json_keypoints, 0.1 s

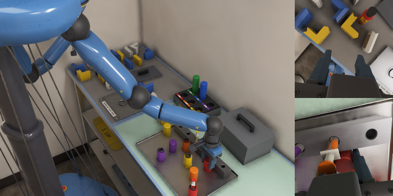R 176 -749 48, 0 0 -100, -51 -86 0, 36. L 483 95 206, 34 0 -94, 0 -100 0, 50. Base. Camera -708 -937 1104, 69 38 -62, 46 -89 -3
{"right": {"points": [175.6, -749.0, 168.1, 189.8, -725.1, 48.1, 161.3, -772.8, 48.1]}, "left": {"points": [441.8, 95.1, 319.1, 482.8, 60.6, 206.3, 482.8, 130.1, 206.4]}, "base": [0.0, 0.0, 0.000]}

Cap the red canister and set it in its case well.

{"right": {"points": [169.9, -749.7, 190.1, 178.5, -728.4, 70.1, 161.1, -771.0, 70.1]}, "left": {"points": [442.0, 94.5, 319.3, 483.0, 60.0, 206.5, 483.0, 129.6, 206.6]}, "base": [-0.1, -0.1, 0.000]}
